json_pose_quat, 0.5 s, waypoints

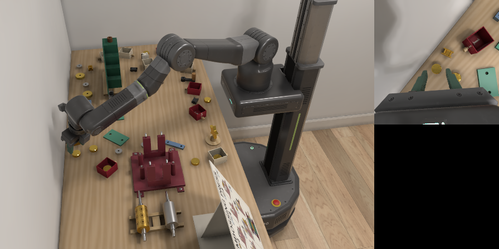R 814 232 54, 22 -24 -95, -73 -68 0, 46. Base. Camera 628 1317 1097, -15 -73 -67, -98 19 2
{"arm": {"position": [0.814, 0.232, 0.054], "rotation": [0.067, 0.905, -0.393, 0.150], "gripper": 0.046}, "base": [0.000, 0.000, 0.000]}

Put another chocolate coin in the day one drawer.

{"arm": {"position": [0.817, 0.228, 0.015], "rotation": [0.066, 0.908, -0.382, 0.161]}}
